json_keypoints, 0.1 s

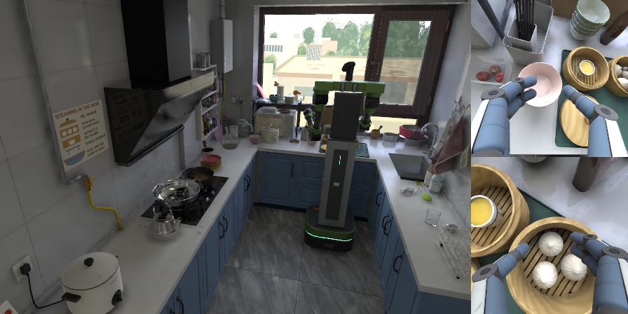R 704 -129 306, 36 26 -89, 58 -82 0, 64, tips 0 -41 145, 12 40 146, -12 41 147. L 549 241 447, 61 -7 -79, -1 -100 8, 40, tips 0 29 146, 12 -28 147, -12 -28 147. Base. Camera -2898 259 1437, 90 23 -38, 25 -97 0
{"right": {"points": [660.1, -159.8, 413.1, 679.3, -94.1, 305.8, 728.1, -163.1, 305.6], "thumb": [0.0, -41.3, 145.1], "index": [11.5, 40.1, 146.4], "middle": [-11.5, 40.5, 146.9]}, "left": {"points": [475.1, 250.1, 540.9, 548.3, 211.3, 449.0, 549.1, 270.9, 444.0], "thumb": [0.0, 29.0, 145.5], "index": [11.5, -27.7, 146.6], "middle": [-11.5, -27.9, 146.7]}, "base": [0.0, 0.0, 0.000]}

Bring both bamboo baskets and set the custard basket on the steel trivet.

{"right": {"points": [641.1, -176.0, 442.6, 669.5, -108.4, 338.5, 709.1, -183.5, 335.2], "thumb": [0.0, -41.1, 145.1], "index": [11.5, 40.0, 146.4], "middle": [-11.5, 40.7, 146.9]}, "left": {"points": [529.7, 238.5, 530.5, 591.1, 187.2, 436.2, 595.9, 246.2, 426.3], "thumb": [0.0, 28.7, 145.3], "index": [11.5, -27.4, 146.3], "middle": [-11.5, -27.6, 146.4]}, "base": [-0.1, 0.0, 0.000]}
